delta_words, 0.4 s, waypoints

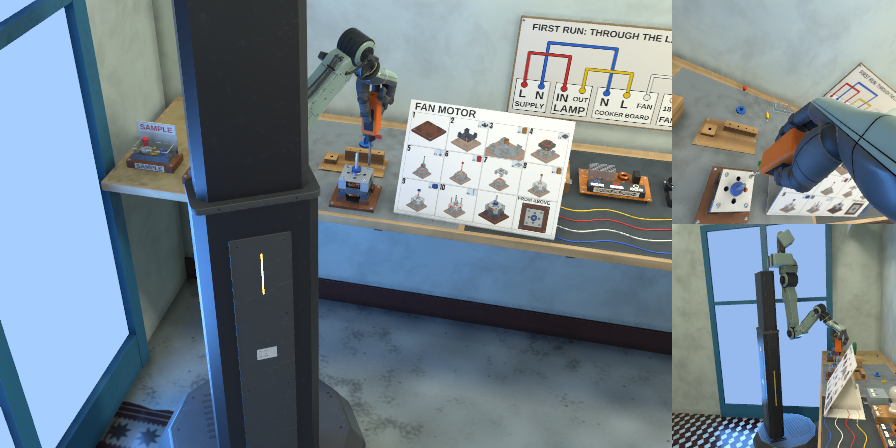R 101 934 1804, -2 100 3, 57 -1 82, 35, tips 10 27 148, 31 78 149, 9 83 149, -14 52 67. Base. Camera 1183, 1 58 81, 100 -1 0

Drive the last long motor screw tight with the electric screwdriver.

R down 8 near 1 cw 1 close 15t502531491i498487496m498485495r500500501 B500500500
